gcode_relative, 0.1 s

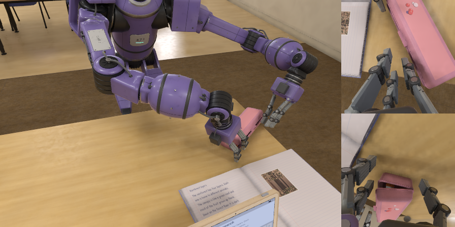R 632 207 30, -17 34 -93, -82 -57 -6, 94. L 584 401 66, 21 -50 -84, -92 -39 0, 16. Camera 1172 -168 672, -75 22 -62, 28 96 1

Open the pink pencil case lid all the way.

T1 G91 G1 X-0.2 Y0.8 Z-1.3 A0.0 B0.0 C0.0 S71.9
T2 G91 G1 X-0.5 Y-0.9 Z-2.1
